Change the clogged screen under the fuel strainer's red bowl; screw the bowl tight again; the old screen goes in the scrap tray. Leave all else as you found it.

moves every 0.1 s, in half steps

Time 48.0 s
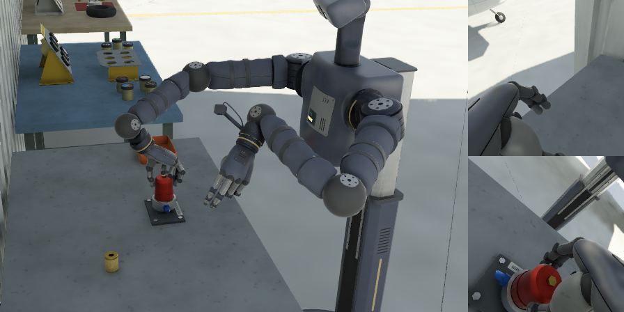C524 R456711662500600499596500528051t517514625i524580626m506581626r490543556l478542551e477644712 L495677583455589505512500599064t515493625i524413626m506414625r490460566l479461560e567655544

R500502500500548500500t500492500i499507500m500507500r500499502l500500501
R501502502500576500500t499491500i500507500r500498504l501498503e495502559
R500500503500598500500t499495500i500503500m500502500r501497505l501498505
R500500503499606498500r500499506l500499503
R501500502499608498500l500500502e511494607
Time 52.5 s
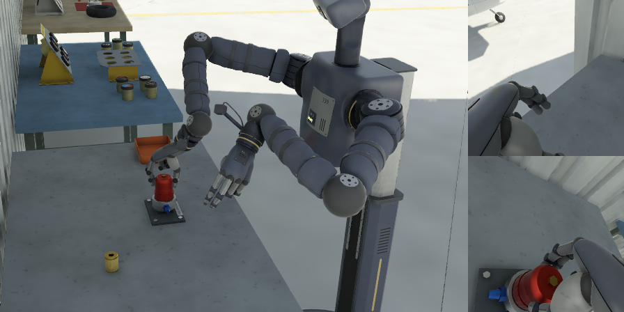C524 R456711662501600500401501515046t515517624i523578625m505577625r490542557l478541552e478624727 L495677583455589505512500599064t515493625i524413626m506414625r490460566l479461560e567655544

R502498499500390500500t503532491i499484497m501484495r499501499
R502498499498392501500e519522607
R502498499498396501500t503533491i499483497m500483495r499501500l500501500
R502500499498404501500t503536489i498482496m500482494
R502498499498428501500
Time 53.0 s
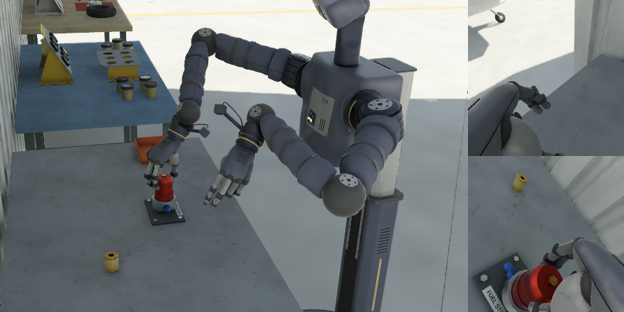C524 R456711662500600500430500428045t515517624i524577625m506577625r489543556l478542551e483627750 L495677583455589505512500599064t515493625i524413626m506414625r490460566l479461560e567655544

R502498499500452500500e507474502
R502500499500460500500
R502500499500462500500
R502498499500462500500
R502498499498462501500e499496496
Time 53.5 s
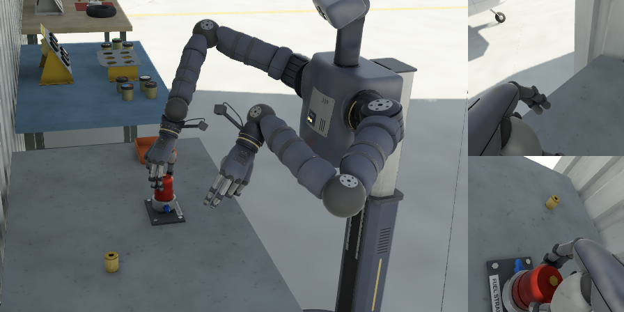C524 R456711662500600500461500408045t514517624i523577625m506577625r489543556l478542551e484619748 L495677583455589505512500599064t515493625i524413626m506414625r490460566l479461560e567655544

R500498497498462501500e499534521
R500498497500460500500t504535490m499483495e498564534
R502498499500458500500
R500498500500458500500
R500498500500456500500
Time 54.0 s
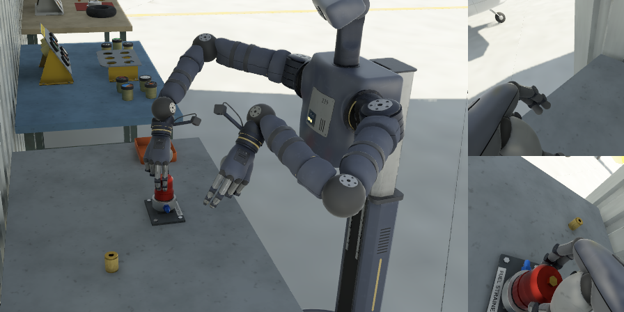C524 R456711662500600500498500400045t516516624i523577625m505576625r489543556l478542551e483632753 L495677583455589505512500599064t515493625i524413626m506414625r490460566l479461560e567655544

R500500500498442501500
R500500500498424501500t502534490i499483496m500484495
R500498500500410500500
R502498499500398500500e476526420
R502496499498392501500
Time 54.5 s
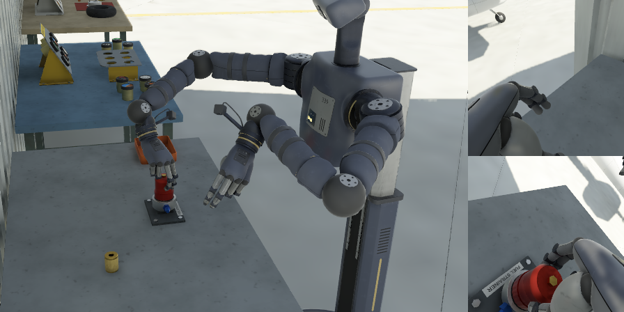C524 R456711662500600500570500429045t516517624i524577625m505576625r489543556l478542551e479643742 L495677583455589505512500599064t515493625i524413626m506414625r490460566l479461560e567655544

R502496499498390501500
R500494500501390502500e490504394
R500494500501390502500
R500492500501400502500e502490413
R500490500501420502500e504484436
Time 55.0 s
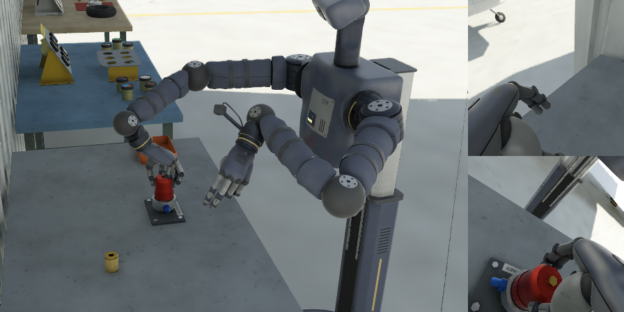C524 R456711662500600499598500517045t516517624i524577625m505576625r489543556l478542551e477645717 L495677582455589505512500599064t515493625i524413626m506414625r490460566l479461560e566655544

R500490500501448502500
R500490500501476502500
hold
Rt500534490m501484495
hold
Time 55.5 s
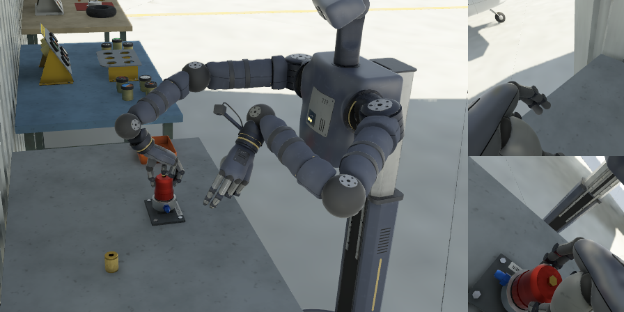C524 R456711662500600499594500533045t515517624i524577625m506577626r489543556l478542551e477644712 L495677583455589505512500599064t515493625i524413626m506414625r490460566l479461560e567655544

R500492500t500519497i499490499m500491498
R500494500t501502500i500499500m499499500
R500496500501502502500t501498500i500501500m499501500
R500500500500504500500t501497500i500502500m499502500
R501504502500514500500t501497500i499503500m500503500
